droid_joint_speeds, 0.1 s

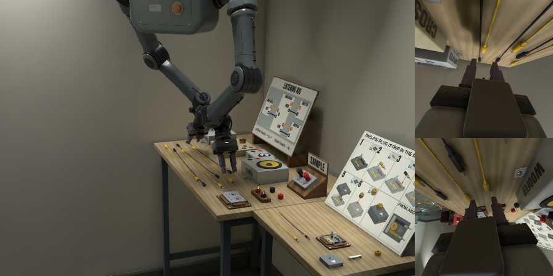R joints -26 19 -52 87 59 -86 -46, 14 -225 876, -38 -37 -85, 70 -71 0, 34. L joints 33 3 -105 56 -42 -81 3, 345 113 877, 48 52 -70, -73 68 0, 34. Torso joints 727. Base. Camera -1812 -1038 1580, 86 43 -27, 45 -89 0

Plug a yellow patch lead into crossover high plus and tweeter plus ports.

[0.15, -0.02, -0.12, -0.13, 0.03, -0.13, 0.05, 0.63, 0.03, -0.06, -0.15, -0.14, 0.10, 0.14, -0.03, 0.64, -0.001, 0.000, 0.000, 0.00]
